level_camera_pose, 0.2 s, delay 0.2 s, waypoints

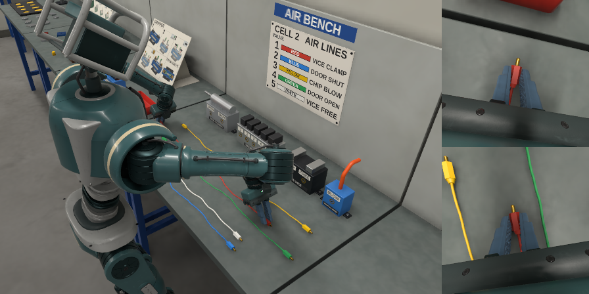R 155 925 879, 28 88 -39, -82 1 -57, 14. L -284 925 1508, -27 89 38, 82 0 58, 14. Base. Camera 943, 0 58 81, 100 0 0
R539731470528588461418501443014 L429731627473589538582500558014 B500500500

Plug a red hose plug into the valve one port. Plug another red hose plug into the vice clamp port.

R539727471531588464424501435000 L432723625478589540587500549000
